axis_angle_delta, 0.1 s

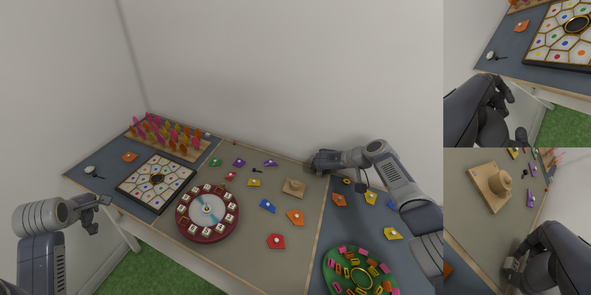R 705 -299 800, 41 -9 -90, 23 97 0, 6, tips 15 31 124, 16 61 125, 6 44 69, -10 40 61, -21 40 55. L 385 413 839, 0 0 -100, -86 -50 0, 25, tips 16 -19 106, 16 -75 107, 6 -44 74, -10 -40 66, -21 -39 60. Base. Camera 116 -14 1412, 74 12 -66, 14 -99 -2

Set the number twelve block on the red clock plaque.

right position: 0.0 0.0 0.0; gripper: 0.0; thumb: 0.1 1.4 -0.4; index: 0.2 -1.4 -0.5; middle: 0.0 0.0 -0.2; ring: 0.0 0.0 -0.2; little: 0.0 0.0 -0.1
left position: 0.0 0.0 0.0; gripper: 2.5; thumb: 0.0 0.1 0.0; index: -0.1 0.0 0.0; middle: 0.0 0.0 0.1; ring: 0.0 0.0 0.1; little: 0.0 0.0 0.0
base: 0.0 0.0 0.0
